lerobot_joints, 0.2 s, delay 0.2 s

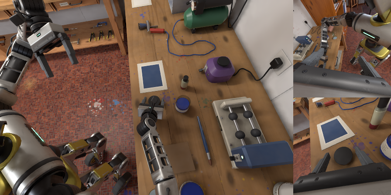R joints 79 63 -98 118 -146 33 54, 514 -168 29, 70 41 -58, 50 -87 0, 79. L joints 88 35 -45 98 -42 92 -63, 326 52 345, -40 -73 -55, -66 65 -38, 110. Torso joints 379. Camera 292 -383 717, 28 33 -90, 62 -78 -9
{"right_j1.pos": 79.0, "right_j2.pos": 62.7, "right_j3.pos": -97.9, "right_j4.pos": 118.2, "right_j5.pos": -145.7, "right_j6.pos": 33.5, "right_j7.pos": 54.5, "right_grip.pos": 71, "left_j1.pos": 88.3, "left_j2.pos": 34.9, "left_j3.pos": -44.9, "left_j4.pos": 97.6, "left_j5.pos": -41.7, "left_j6.pos": 91.8, "left_j7.pos": -63.0, "left_grip.pos": 100, "t1.pos": 378.5}

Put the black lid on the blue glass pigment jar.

{"right_j1.pos": 77.0, "right_j2.pos": 61.6, "right_j3.pos": -97.4, "right_j4.pos": 116.8, "right_j5.pos": -147.9, "right_j6.pos": 32.9, "right_j7.pos": 55.5, "right_grip.pos": 71, "left_j1.pos": 88.3, "left_j2.pos": 34.9, "left_j3.pos": -44.9, "left_j4.pos": 97.6, "left_j5.pos": -41.7, "left_j6.pos": 91.8, "left_j7.pos": -63.0, "left_grip.pos": 100, "t1.pos": 378.6}
